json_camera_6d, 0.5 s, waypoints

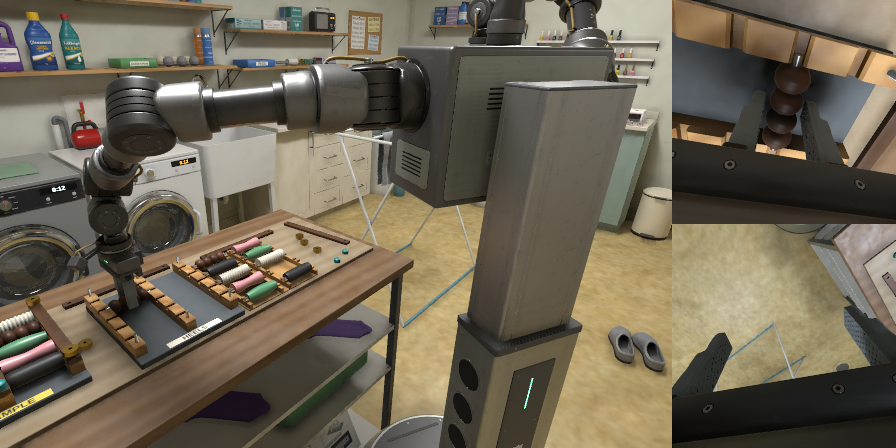R 378 -344 1122, -1 92 40, -93 13 -34, 110. L -471 169 928, -1 91 41, -75 -27 60, 35. Base. Camera 582, 1 -92 -40
{"right": {"position": [0.378, -0.344, 1.122], "rotation": [0.363, 0.377, -0.852, -0.932, 0.135, -0.337], "gripper": 0.110}, "left": {"position": [-0.471, 0.169, 0.928], "rotation": [-0.663, 0.299, -0.686, -0.748, -0.273, 0.605], "gripper": 0.035}, "base": [0.000, 0.000, 0.000]}

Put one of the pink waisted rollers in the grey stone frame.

{"right": {"position": [0.378, -0.344, 1.122], "rotation": [0.363, 0.377, -0.852, -0.932, 0.135, -0.337], "gripper": 0.110}, "left": {"position": [-0.440, 0.110, 0.953], "rotation": [-0.663, 0.299, -0.686, -0.748, -0.273, 0.605], "gripper": 0.044}, "base": [0.000, 0.000, 0.000]}
